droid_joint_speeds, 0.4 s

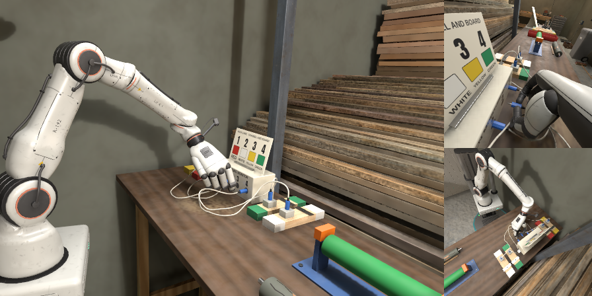R joints -32 20 102 -67 72 127, 652 177 34, 40 11 -91, 15 -99 -6, 0, tips 24 52 155, 26 81 157, 9 64 90, -14 61 80, -31 59 73. Torso joints 398. Base. Camera 266 -809 443, 33 91 -24, 94 -33 5

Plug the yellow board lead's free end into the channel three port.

[0.00, 0.06, -0.08, 0.00, 0.05, -0.01, 1.00, 0.001, 0.009, -0.004, 0.000, -0.009, -0.004, 0.000, -0.001, -0.002, 0.000, 0.000, 0.000, 0.000, 0.000, 0.000, 0.000, 0.000, 0.000, 0.000]
